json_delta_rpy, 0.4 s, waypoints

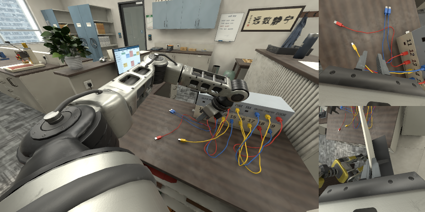R 452 -324 327, 4 58 -82, 77 -54 -35, 4. L 490 280 150, 0 44 -90, 100 3 1, 28. Base. Head 55 35. Camera 91 72 502, 47 67 -57, 82 -57 0

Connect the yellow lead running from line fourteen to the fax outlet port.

{"right": {"position": {"x": -0.6, "y": 0.4, "z": 2.2}, "rotation": {"roll": 0.3, "pitch": 0.3, "yaw": 0.0}, "grip": 0.00}, "left": {"position": {"x": -67.0, "y": 10.7, "z": -44.9}, "rotation": {"roll": -2.3, "pitch": 0.7, "yaw": 24.1}}, "base": {"forward": 0.1, "left": 0.0, "turn_left": 0.0}}
